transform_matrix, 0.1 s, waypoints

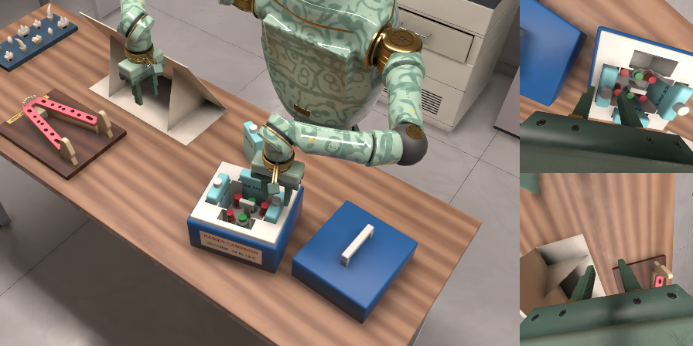R 538 -244 217, 4 0 -100, 100 -3 4, 42. L 570 204 165, 0 -1 -100, 29 -96 1, 42. Base. Camera 1260 687 1215, -52 -40 -75, -61 79 0
right matrix: 0.030 0.999 0.044 0.538 1.000 -0.031 0.002 -0.244 0.003 0.044 -0.999 0.217; gripper: 0.042
left matrix: 0.957 0.290 -0.002 0.570 0.290 -0.957 -0.009 0.204 -0.004 0.008 -1.000 0.165; gripper: 0.042
base: 0.000 0.000 0.000

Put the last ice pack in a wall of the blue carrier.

right matrix: 0.031 0.999 0.044 0.538 1.000 -0.031 0.002 -0.244 0.004 0.044 -0.999 0.217
left matrix: 0.958 0.287 -0.003 0.554 0.287 -0.958 -0.009 0.192 -0.005 0.007 -1.000 0.185; gripper: 0.054
